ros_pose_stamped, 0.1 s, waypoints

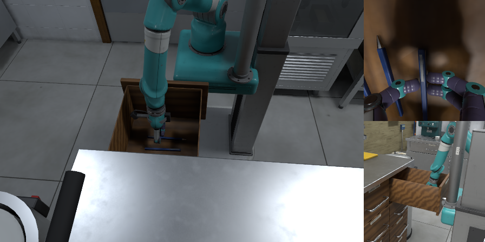R 210 360 713, -3 18 -98, 0 -98 -18, 7, tips 0 -13 108, 10 9 109, -10 9 109. Camera 73 873 1509, 6 -60 -80, -100 -9 -2
pose: {position: {x: 0.2098, y: 0.3602, z: 0.7126}, orientation: {x: -0.996, y: -0.002, z: 0.013, w: 0.091}}
gripper: {position: 0.0073}
thumb: {thumb_x: 0.0000, thumb_y: -0.0127, thumb_z: 0.1079}
index: {index_x: 0.0097, index_y: 0.0091, index_z: 0.1087}
middle: {middle_x: -0.0097, middle_y: 0.0090, middle_z: 0.1092}

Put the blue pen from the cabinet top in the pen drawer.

pose: {position: {x: 0.2098, y: 0.3602, z: 0.7130}, orientation: {x: -0.995, y: -0.002, z: 0.015, w: 0.094}}
gripper: {position: 0.0143}
thumb: {thumb_x: 0.0000, thumb_y: -0.0150, thumb_z: 0.1079}
index: {index_x: 0.0097, index_y: 0.0131, index_z: 0.1087}
middle: {middle_x: -0.0097, middle_y: 0.0140, middle_z: 0.1092}
